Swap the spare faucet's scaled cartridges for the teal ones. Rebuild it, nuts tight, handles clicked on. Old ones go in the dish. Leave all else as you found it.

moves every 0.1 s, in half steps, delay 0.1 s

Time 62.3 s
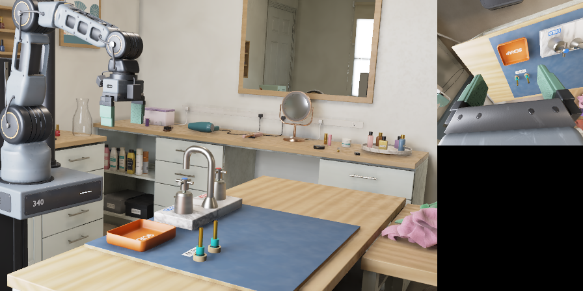C509 R441544585500600501556500583094e371475627

hold
B505500502
B518500508
B533500516
B545501523
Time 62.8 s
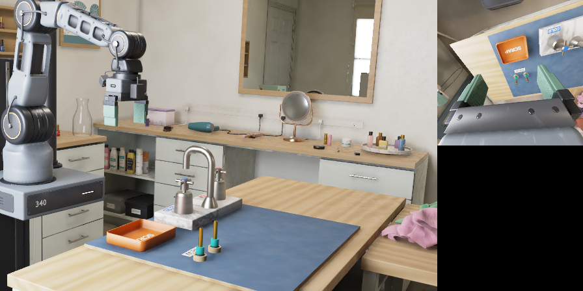C509 R448544583500600500554500584094e377475623

B551501526
B549501524
B540501519
B526501512
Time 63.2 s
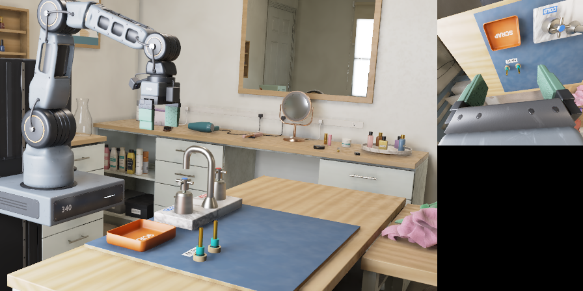C509 R469544579500600501548500588094e395475615

hold
hold
hold
hold
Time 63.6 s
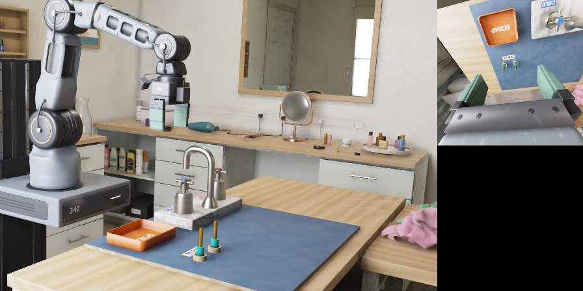C509 R471544579500600500548500588094e397475614

hold
hold
hold
hold
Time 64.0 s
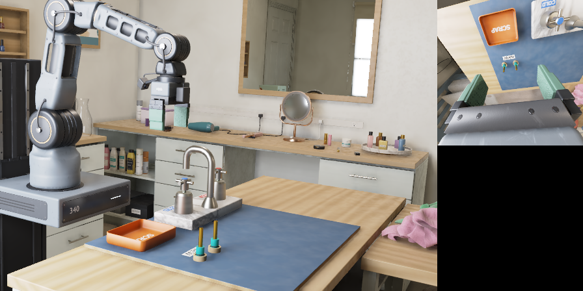C509 R471544578500600501548500588094e397475613

R502512514500500500478
R507528531
R511548553
R516564570
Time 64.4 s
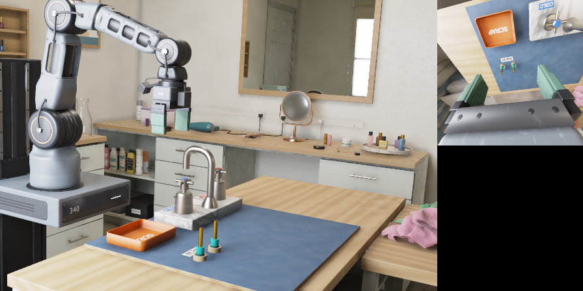C509 R473550585500600500548500588087e398475614

R517574578499500498500
R517574580
R517572580
R517574580
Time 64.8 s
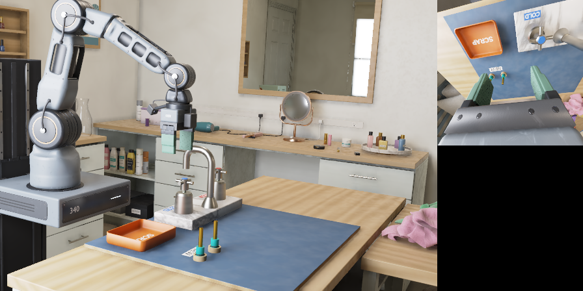C509 R476566602500600500548500588072e403476615

R517574578
R515570575
R512556561
R508536541
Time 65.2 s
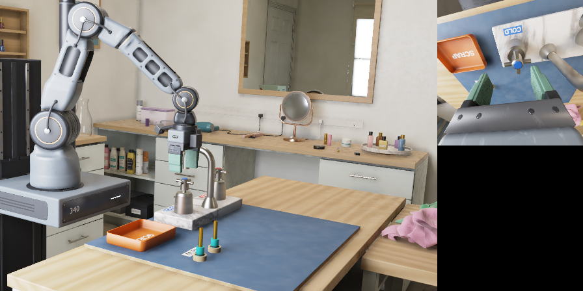C509 R479580617500600499548501588072e413479618

R504518520
hold
hold
hold
hold
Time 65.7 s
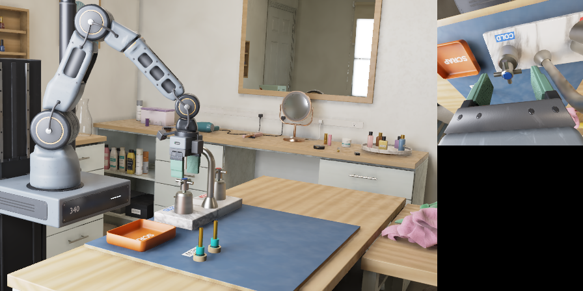C509 R480583620500600500548500588072e414479619

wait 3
R499516496
R500532492
R500540492
R499536496500502500460
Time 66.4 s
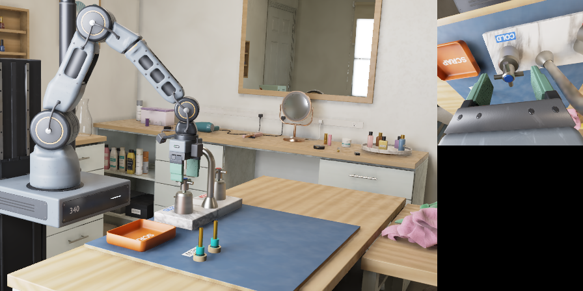C509 R480587619500600500548500588072e418481618

R498524501500502500460
R500510500500500500460
hold
R500498500
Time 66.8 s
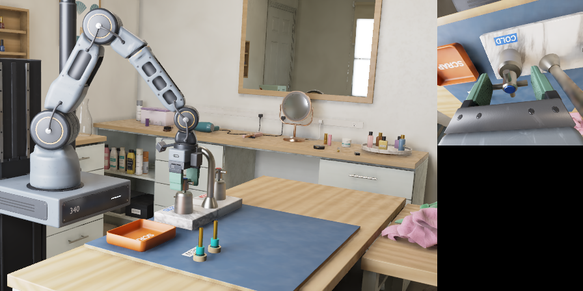C509 R480591619500600500548500587070e420482618

R500498500500500500460
R500500500500500500460
R500500500500500500490
R500500500500500500490
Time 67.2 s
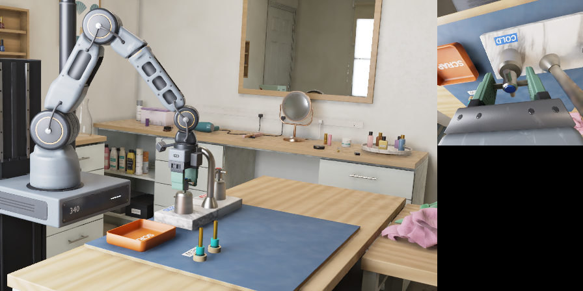C509 R480591619500600500548500588055e420482618

R500500500500500500490
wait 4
R500492500
R500482500
R500472500
R500464500
R506450498
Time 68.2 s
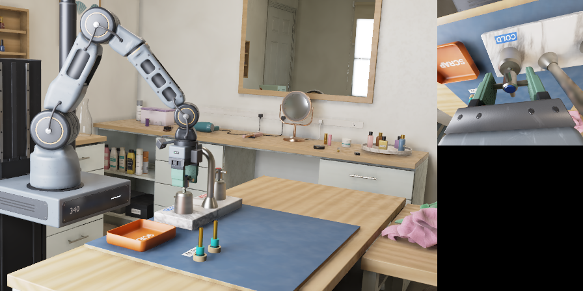C509 R480587619500600500548500588055e417480618

R511436495
R528454488
R547490482
R562534476
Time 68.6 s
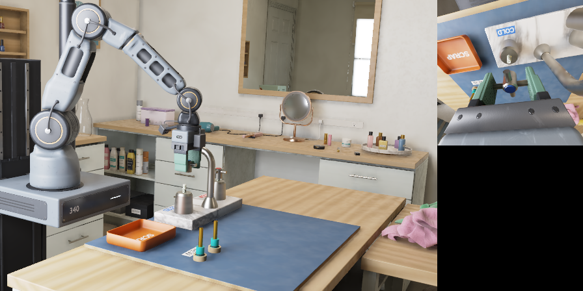C509 R484577617500600500548500588055e416480618

R569564472
R571578471
R573582471
R573584471
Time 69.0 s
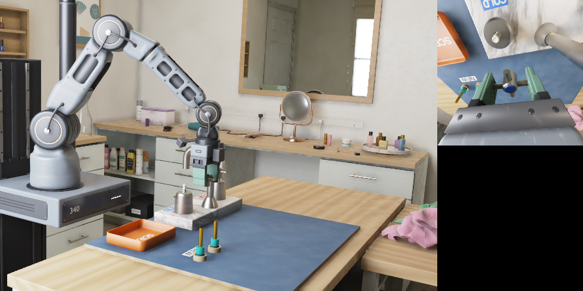C509 R499591611499600500548500588055e435491615

R569584474
R560582476
R544578481
R524560491
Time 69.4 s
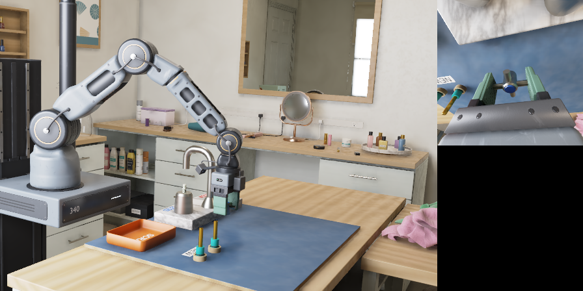C509 R513608606499600500548500588055e450506612

R508542498499500498517
R500520500
hold
R500502500
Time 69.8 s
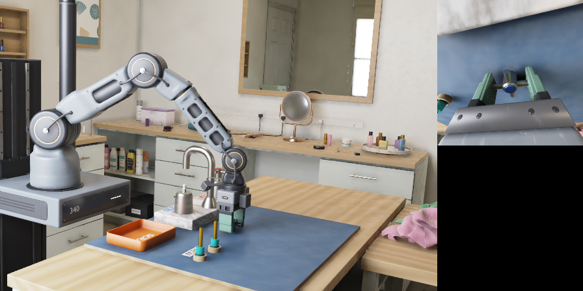C509 R515616605500600500548500588060e452509611

hold
hold
hold
hold
R500482500
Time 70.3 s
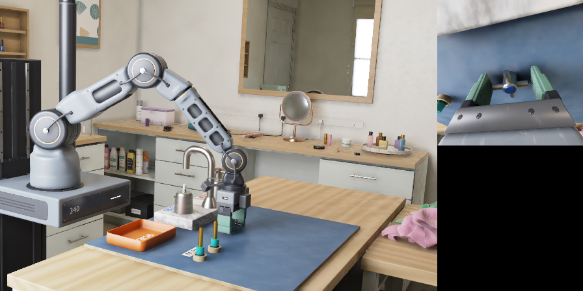C509 R515616605500600500548500588072e453510611

R498460501500500500496
R494434502500502500500
R485420504500506500500
R459422516500508500500
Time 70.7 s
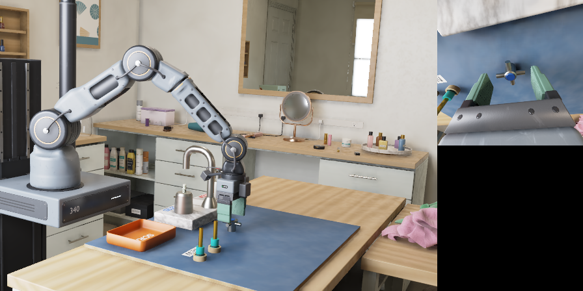C509 R513603606500600500550500587068e447502612

R433434528501510502500
R416448535501512502500
R407458538500512500500
R404464536500512500500
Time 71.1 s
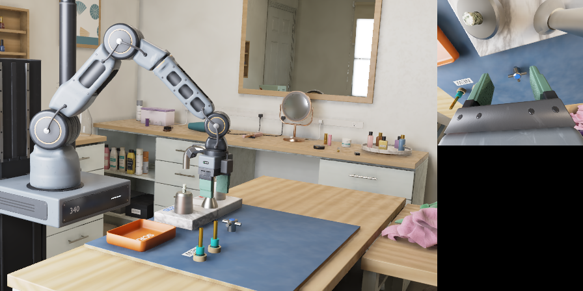C509 R496591612500600500557500582068e431488616

R410470535501510502500
R427490529501508502500
R452512520501506502500
R476540509
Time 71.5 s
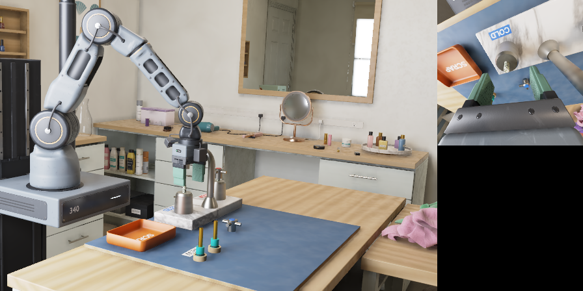C509 R481589618500600500562500578068e419481618

R490560503500502500500
R498558501
R501544502500500500460
R500524500500500500460
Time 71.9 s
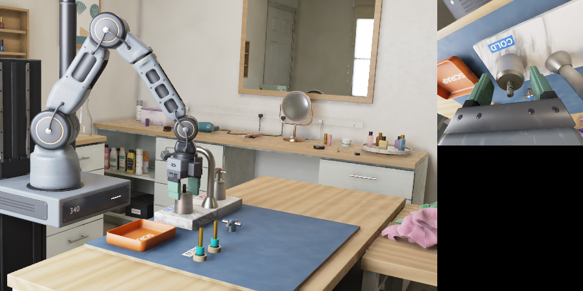C509 R479600619500600500563500578068e426485618

R500510500502500499460
R500502500502500499460
R500500500500500500460
R500500500500500500490
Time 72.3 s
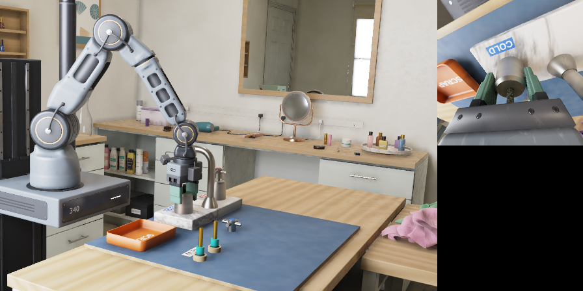C509 R480602619500600500563500578051e427485618

R500500500500500500490
R500500500500500500490
hold
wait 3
R500482500
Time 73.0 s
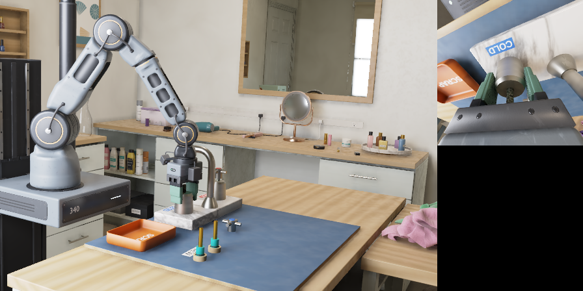C509 R480602619500600500563500578051e427485618

R500462500
R500436500
R499420498
R501412498
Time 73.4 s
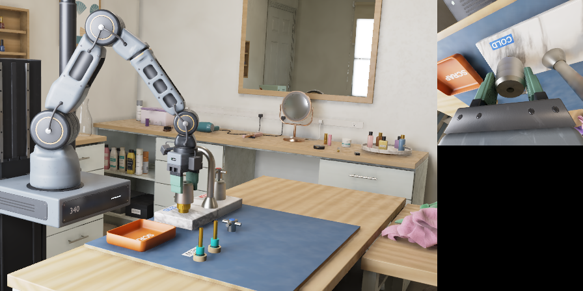C509 R479589619500600500563500578051e418481618

R501412498
R505418494
R510432485
R518468470
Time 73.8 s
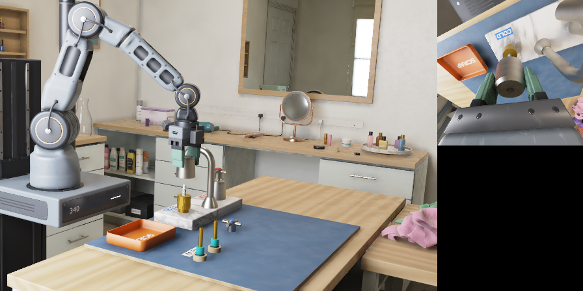C509 R480572617500600500563500578051e409478618

R526508455
R532546445
R535568442
R535578440
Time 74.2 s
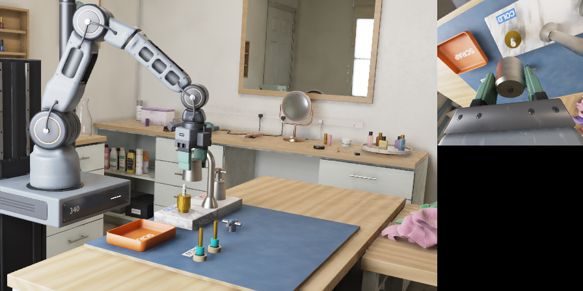C509 R487579606500600501563500578051e419481614

R535580440
R535580440
R533582442
R526578453
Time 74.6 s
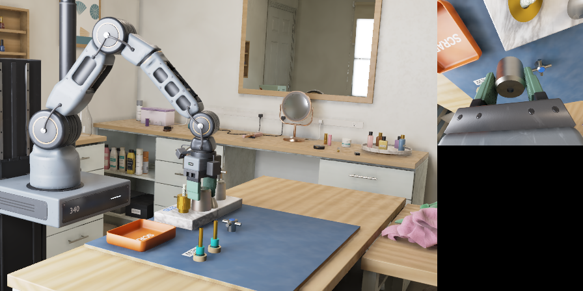C509 R495597594500600501563500578051e434490607

R519574465
R510556483
R503536495498500501517
R500516500
